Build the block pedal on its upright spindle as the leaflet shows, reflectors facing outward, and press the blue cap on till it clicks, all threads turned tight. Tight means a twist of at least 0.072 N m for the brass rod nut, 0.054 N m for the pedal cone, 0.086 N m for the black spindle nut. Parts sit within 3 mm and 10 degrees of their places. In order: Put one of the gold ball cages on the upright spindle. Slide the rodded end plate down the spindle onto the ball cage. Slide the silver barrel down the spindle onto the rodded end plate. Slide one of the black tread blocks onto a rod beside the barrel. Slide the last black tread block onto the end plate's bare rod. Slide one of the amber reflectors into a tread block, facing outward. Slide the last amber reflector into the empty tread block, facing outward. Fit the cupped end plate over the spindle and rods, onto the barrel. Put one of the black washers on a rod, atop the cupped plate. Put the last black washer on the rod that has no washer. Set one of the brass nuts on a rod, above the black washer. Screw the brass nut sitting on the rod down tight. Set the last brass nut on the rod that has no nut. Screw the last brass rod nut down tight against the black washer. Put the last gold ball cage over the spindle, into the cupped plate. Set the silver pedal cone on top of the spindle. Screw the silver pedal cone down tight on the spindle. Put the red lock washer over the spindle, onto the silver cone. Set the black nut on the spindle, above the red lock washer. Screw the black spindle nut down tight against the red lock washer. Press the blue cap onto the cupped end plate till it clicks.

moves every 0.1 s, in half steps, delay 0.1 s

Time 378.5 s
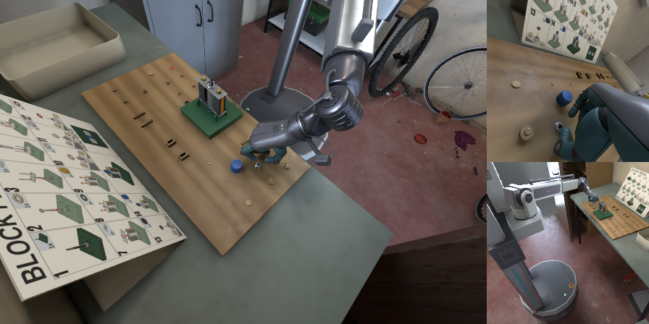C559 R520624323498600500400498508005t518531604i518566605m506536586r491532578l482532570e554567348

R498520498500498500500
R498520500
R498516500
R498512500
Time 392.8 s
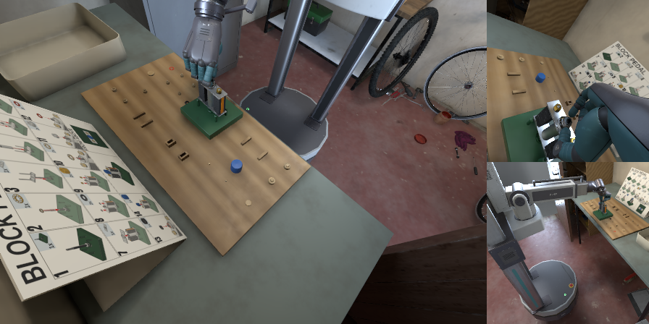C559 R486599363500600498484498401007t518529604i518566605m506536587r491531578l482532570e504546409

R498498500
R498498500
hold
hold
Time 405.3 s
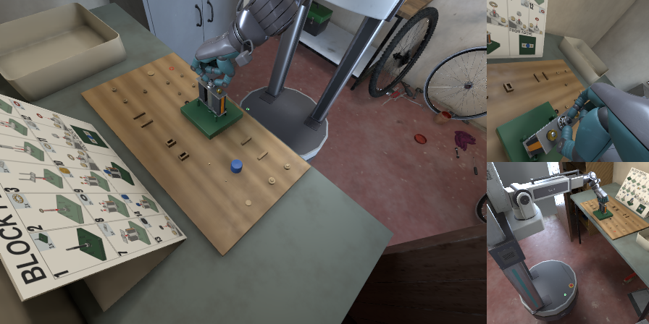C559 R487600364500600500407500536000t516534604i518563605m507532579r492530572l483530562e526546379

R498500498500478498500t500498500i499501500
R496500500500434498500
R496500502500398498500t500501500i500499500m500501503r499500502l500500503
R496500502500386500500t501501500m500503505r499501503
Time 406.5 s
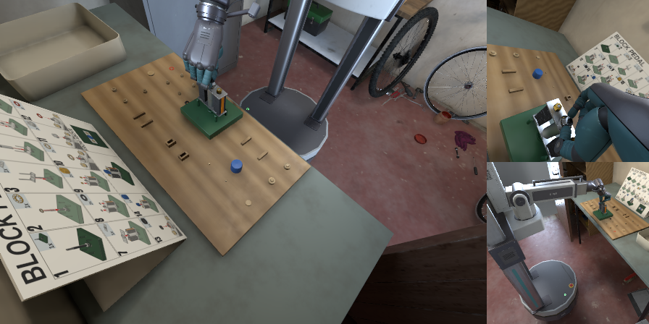C559 R486600363500600502496502400001t517534604i518564605m507537587r492531578l482532570e498546406

R498498498496460498500t500500499i500498499r500500499l501500500
R500500500500526498500t500502497i501495498m500499497r500499497l501500498
R500502500502584498500m500498496r500499496l501499496
R502500502500608498500t500504498i501495498m500498496r500499496l501499496
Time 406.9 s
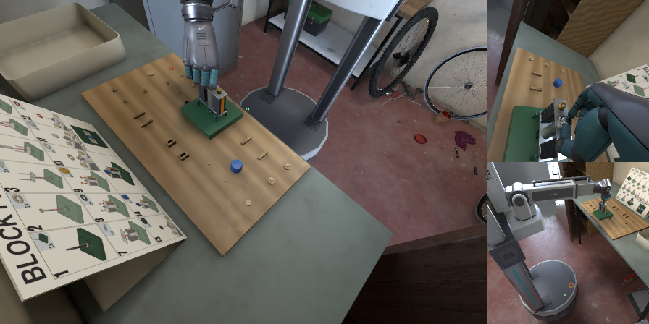C559 R485600363500600501505501400000t518534604i519562604m507536585r492531577l482532569e501546407

R502498502498608500500t501506498i501495498m500498496r500499496l501499496
R502498502500606502500i501495498m500498496r500499496l501499496
R502498500500602502500t501507497i501494497m500498496r500499496l501500496
R504500498500604502500t501508496i501493496m500499496r500499496l501500496
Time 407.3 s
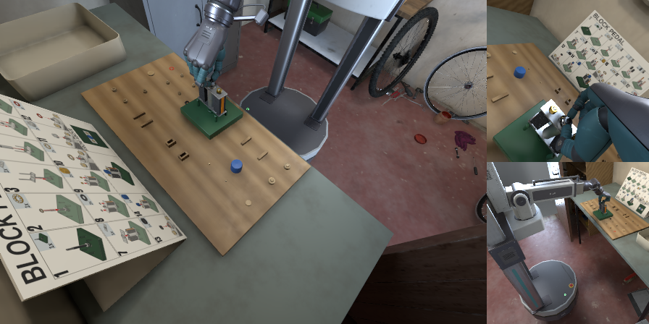C559 R486600364502600501433502425000t517535604i519561604m507534580r492530573l483531564e518546404

R504500498502610502500i501492496m500499496r500499496l501500496
R502500498502616502500t502505498i501495498m500499498r500500498l501500498
R502500498502620502500t500501500i500499500m500500501r500500501l500500501
R500498498504608502500t500499500i500501500m500501503r500501503
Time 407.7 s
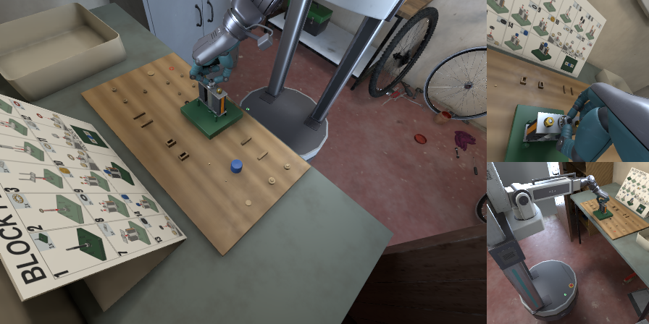C559 R487600364502600499400502496000t517535604i519561604m507532577r492529569l483531560e526546387

R500498496504566502500t500499500l499500502
R498500498t500498500i500501500l500500502
Ri500501500
Rt500497500i500502500
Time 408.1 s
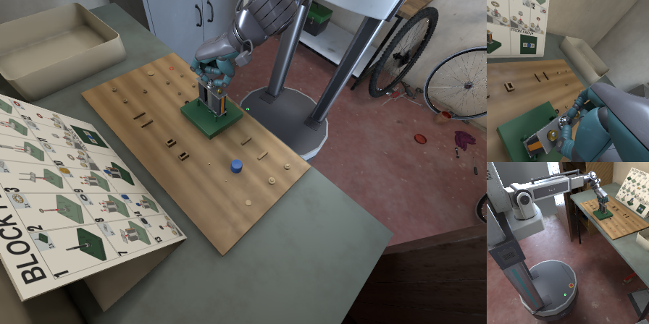C559 R487600364501600500406501535000t517533604i519563605m507533579r492530572l483531562e525546379

R498500500500486500500t500499500i500501500
R498500500500444500500m500501502r500500501l500500503
R496500502500404500500m500502505r500501503l500500504
R496500502498386500500m499502506l500500504
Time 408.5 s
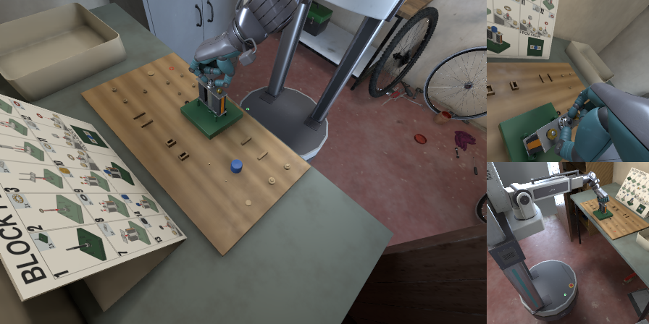C559 R487600363501600501400501510002t517532604i519564605m507534580r492530573l483531564e526546388

R496500500498384500500i499500500r499501503
R496498500498390502500r499501503l500501503
R494498500496398502500m500501501
R494498498496400500500r500500501
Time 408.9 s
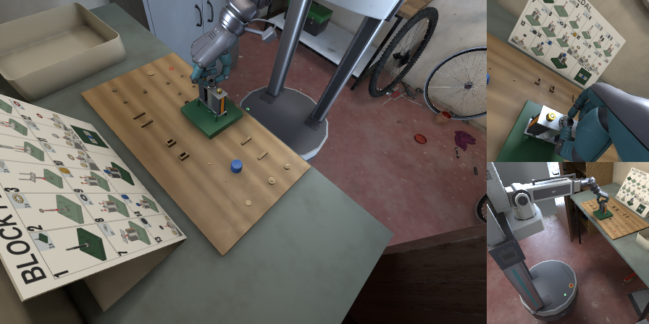C559 R486600364500600502425501434003t517532604i518564605m506535585r491531577l483531568e518546404

R494498496498398498500m500501501l500501503
R494498496498394498500t501504500i501496500
R494500496498390498500t501505500
R496500496496408498500i500499500l500501501
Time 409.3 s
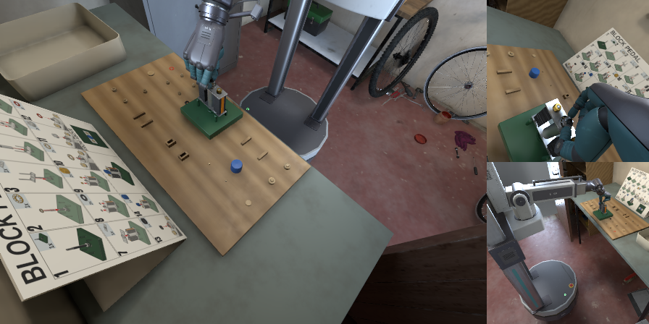C559 R486600363499600502490502400001t517533604i518563605m506536586r491531579l482532570e500546406

R498498498498446498500t500500499i500498499
R498500498500506498500t500503497i501496497m500499498r500499497l500500498
R498502500500570498500i501495497m500498496r500499496l501499497
R502500504500604498500t500505498i501495498r500499496l501499496
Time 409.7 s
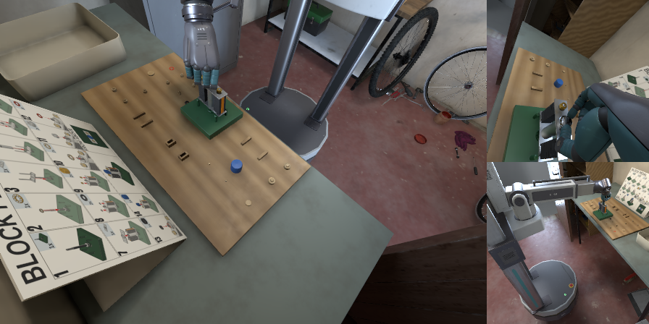C559 R485600363500600501511501401000t518534604i519562604m506536585r491531578l482532569e499546406

R502498504498610500500t500506498i500495498m500498496r500499496l501499496
R502498502498606502500i501494498m501498496r500499496l501499496
R502500500500602502500t501507497i501493497m501499496r500499496l501500496
R502500500500602502500i501492496m500499496r500499496l501500496
